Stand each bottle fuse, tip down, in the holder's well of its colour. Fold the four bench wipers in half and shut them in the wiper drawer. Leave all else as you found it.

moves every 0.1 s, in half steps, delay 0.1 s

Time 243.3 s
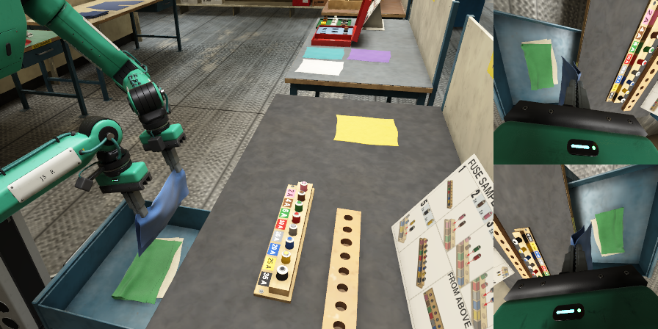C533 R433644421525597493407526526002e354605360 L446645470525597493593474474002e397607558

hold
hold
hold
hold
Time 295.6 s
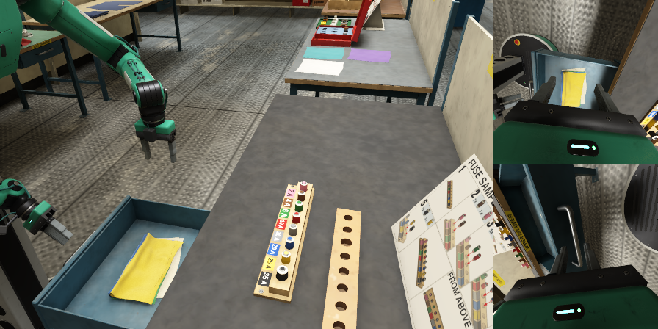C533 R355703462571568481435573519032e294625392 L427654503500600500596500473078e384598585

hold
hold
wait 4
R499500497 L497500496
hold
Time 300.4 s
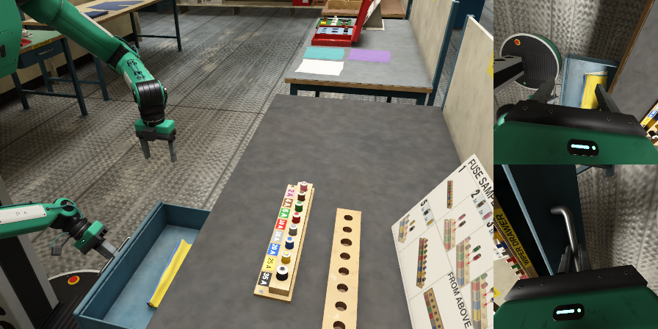C533 R398713450570569480433572518012e319627393 L427654502500600500596500473081e384598584

R565498479
R565498479
R563498478
R563498478
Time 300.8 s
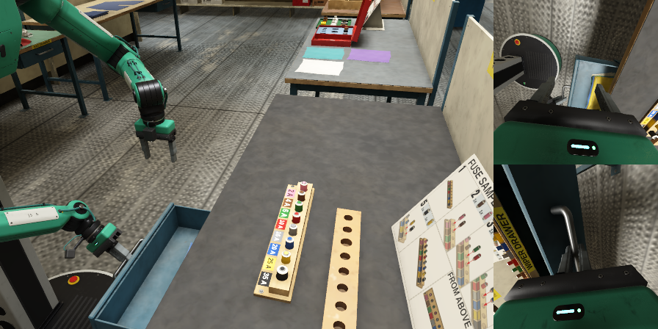C533 R409713447570569480433572518012e325626393 L427654502500600500596500473081e384598584

R563498478
R565498479
R563498478
R563498478
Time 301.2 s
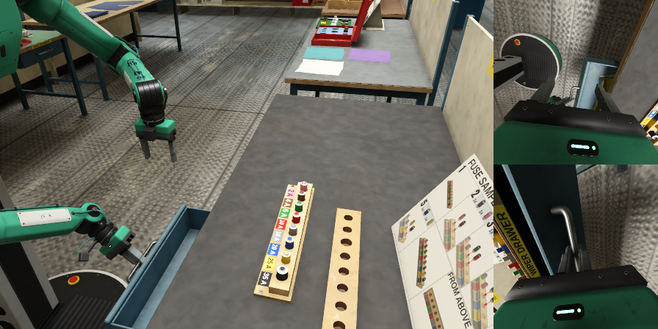C533 R420713444570569480434573518012e331625394 L427654502500600500596500473081e384598584

R563498478
R563498478
R560498479
R560498479
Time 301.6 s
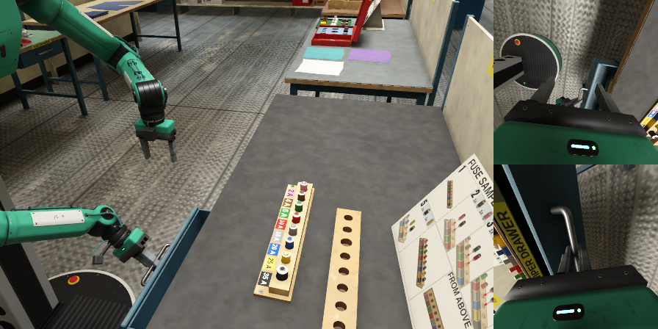C533 R431713441570569480434573518012e338624396 L427654502500600500596499473081e384598584

R556498479
R550498481
R545498483
R540498484
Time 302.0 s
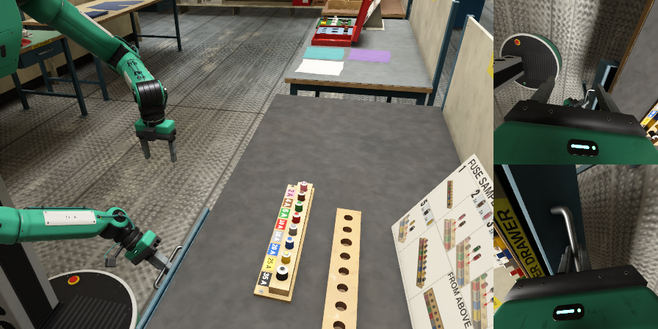C533 R439713439570569480434573518012e344623398 L427654502500600500596500473081e384598584

R534498486
R529498488
R526498489
R523498489
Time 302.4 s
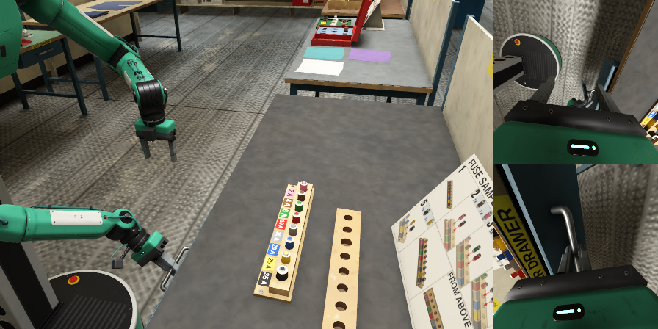C533 R443713438570569480434573518012e347622399 L427654502500600500596500473081e384598584

hold
hold
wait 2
R514498491
R518498491
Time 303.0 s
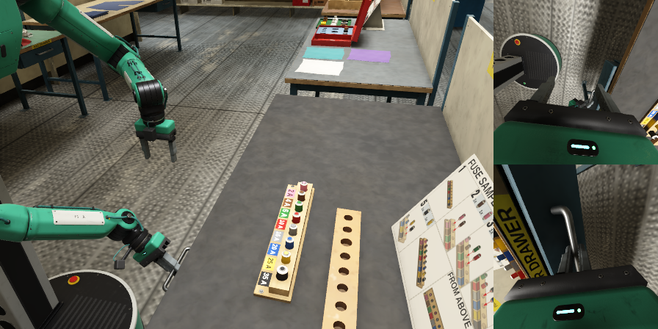C533 R444713437570569480434573518012e347621399 L427654502500600500596500473081e384598584

R522498489
R523498489
R523498489
R522498489
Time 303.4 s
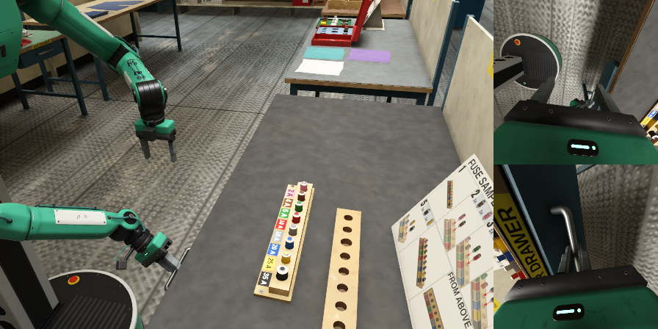C533 R446713437570569480434573518012e349621400 L427654502500600500596500473081e384598584

R521498490
R522498489
R522498489
R522498489
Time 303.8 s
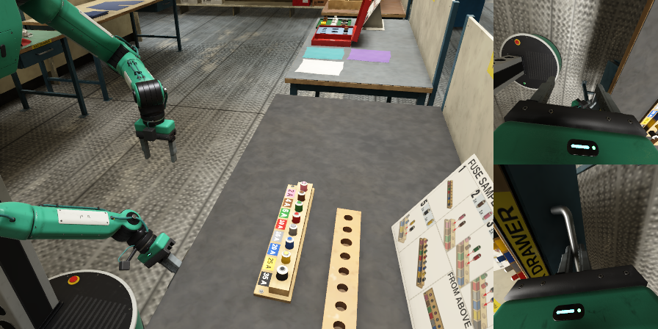C533 R448713436570569480434573518012e351620401 L427654502500600500596500473081e384598584

R521498490
R518498491
R515498492
R516498490
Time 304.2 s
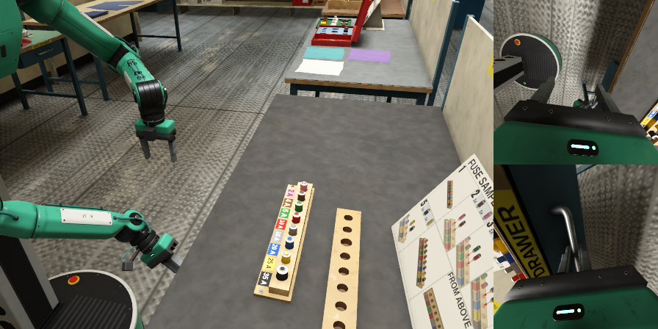C533 R450713436570569480434573518012e352620401 L427654502500600500596500473081e384598584

R518498491
R518498491
R516498490
R516498490
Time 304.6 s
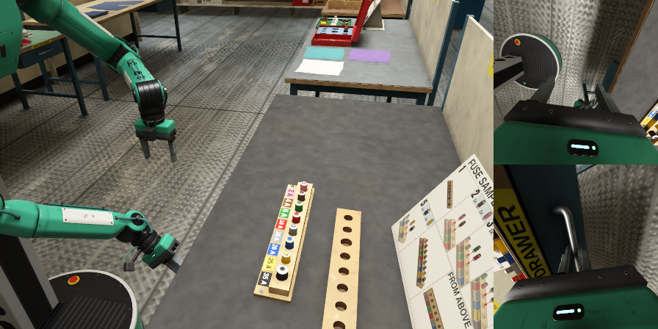C533 R451713435570569480434573518012e353619402 L427654502500600500596500473081e384598584

R518498491
R521498490
R523498489
R501500498500500500500
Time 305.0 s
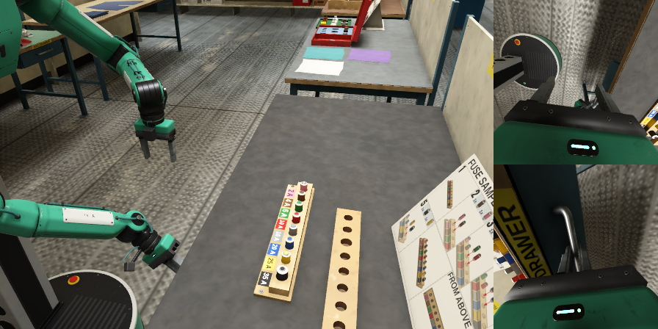C533 R451713435570569480434573518012e353619402 L427654502500600500596499473081e384598584

R499498497
hold
hold
hold
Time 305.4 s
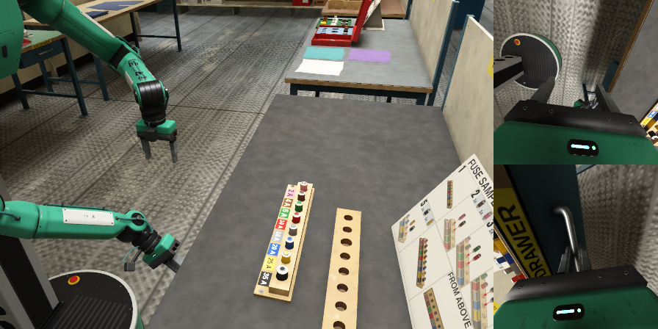C533 R451713435570569481433572518012e352620401 L428655502500600500596500473081e384598584

hold
R502498496499502497516
hold
R499498497
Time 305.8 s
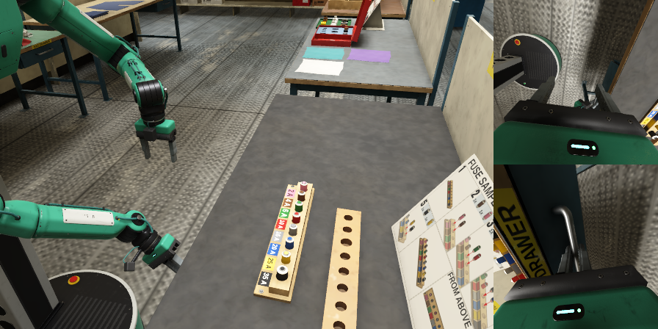C533 R451713435570568480434573518027e353619402 L427655502500600500596500473081e384598584

R496498498501500498500
hold
hold
hold
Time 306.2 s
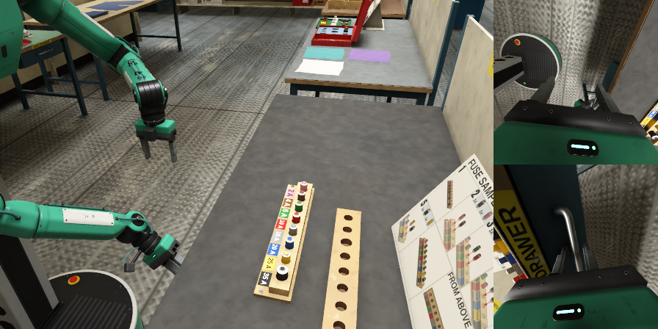C533 R451713435571568480435574518028e352620402 L427654502500600500596500473081e384598584

hold
R498496499
R490490502
R480482503
R470472507
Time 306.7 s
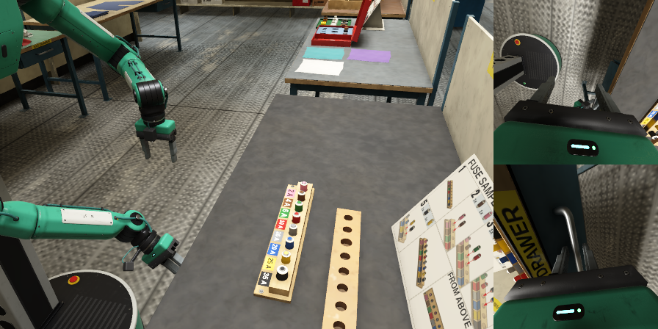C533 R450711436571568480435573518028e350620400 L427655502500600500596500473081e384598584

R465466507
R461462509
R458460508500500500508
R455458504501500503500
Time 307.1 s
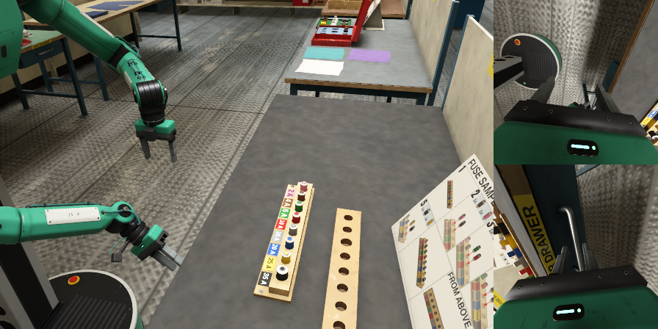C533 R442703437571568480435573518036e342623393 L427655502500600500596500473081e384598585

R455460500503500508512
R456460493503500511500
R455460491503500513512
R455460488504500513500e482494457
